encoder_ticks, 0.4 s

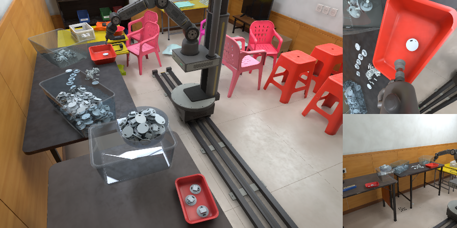R joints 13 38 11 73 -12 40 -125, 725 -72 105, 49 -7 -87, -71 -60 -36, 40. Torso joints 290. Base. Camera 842 1597 769, -27 -71 -65, -93 36 -1
2194,2484,2176,2878,1906,2503,631,40,290,0,0,2048

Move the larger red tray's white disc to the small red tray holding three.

2198,2507,2177,2848,1910,2539,626,40,290,0,0,2048
